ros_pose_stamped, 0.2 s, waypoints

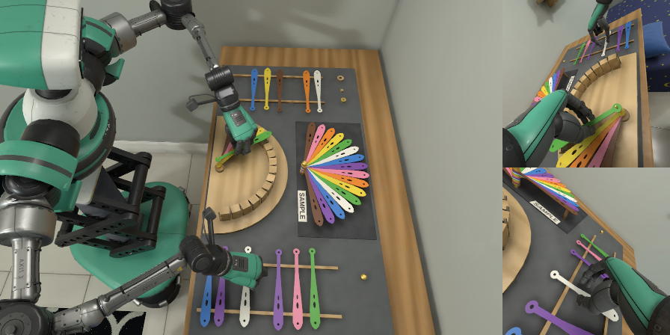R 530 -319 843, -1 0 -100, 100 3 -1, 21, tips 15 29 125, 24 64 126, 6 65 126, -10 40 66, -21 39 59. L 487 37 879, -2 -3 -100, -62 79 -1, 7, tips 15 -32 126, 25 -53 126, 6 -55 126, -10 -41 61, -21 -40 55. Base. Camera 557 -574 1768, -3 52 -85, 100 4 -1
right_pose: {position: {x: 0.5299, y: -0.3186, z: 0.8425}, orientation: {x: -0.696, y: -0.718, z: 0.001, w: 0.004}}
right_gripper: {position: 0.0206}
right_thumb: {thumb_x: 0.0150, thumb_y: 0.0287, thumb_z: 0.1248}
right_index: {index_x: 0.0239, index_y: 0.0642, index_z: 0.1259}
right_middle: {middle_x: 0.0064, middle_y: 0.0645, middle_z: 0.1257}
right_ring: {ring_x: -0.0101, ring_y: 0.0397, ring_z: 0.0657}
right_little: {little_x: -0.0212, little_y: 0.0393, little_z: 0.0595}
left_pose: {position: {x: 0.4872, y: 0.0369, z: 0.8786}, orientation: {x: 0.328, y: -0.945, z: 0.009, w: 0.016}}
left_gripper: {position: 0.0067}
left_thumb: {thumb_x: 0.0146, thumb_y: -0.0319, thumb_z: 0.1258}
left_index: {index_x: 0.0247, index_y: -0.0525, index_z: 0.1258}
left_middle: {middle_x: 0.0063, middle_y: -0.0547, middle_z: 0.1256}
left_ring: {ring_x: -0.0099, ring_y: -0.0412, ring_z: 0.0607}
left_little: {little_x: -0.0214, little_y: -0.0402, little_z: 0.0553}
base: {forward: 0.0000, left: 0.0000, turn_left: 0.000}

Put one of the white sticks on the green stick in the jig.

right_pose: {position: {x: 0.5302, y: -0.3187, z: 0.8301}, orientation: {x: -0.697, y: -0.718, z: 0.001, w: 0.004}}
right_gripper: {position: 0.0212}
right_thumb: {thumb_x: 0.0147, thumb_y: 0.0286, thumb_z: 0.1248}
right_middle: {middle_x: 0.0064, middle_y: 0.0647, middle_z: 0.1258}
right_ring: {ring_x: -0.0101, ring_y: 0.0398, ring_z: 0.0657}
right_little: {little_x: -0.0213, little_y: 0.0397, little_z: 0.0592}
left_pose: {position: {x: 0.4873, y: 0.0369, z: 0.8672}, orientation: {x: 0.332, y: -0.943, z: 0.008, w: 0.020}}
left_gripper: {position: 0.0000}
left_thumb: {thumb_x: 0.0160, thumb_y: -0.0422, thumb_z: 0.1235}
left_index: {index_x: 0.0234, index_y: -0.0481, index_z: 0.1243}
left_middle: {middle_x: 0.0063, middle_y: -0.0503, middle_z: 0.1233}
left_ring: {ring_x: -0.0099, ring_y: -0.0413, ring_z: 0.0604}
left_little: {little_x: -0.0211, little_y: -0.0402, little_z: 0.0553}
base: {forward: 0.0002, left: 0.0000, turn_left: 0.000}
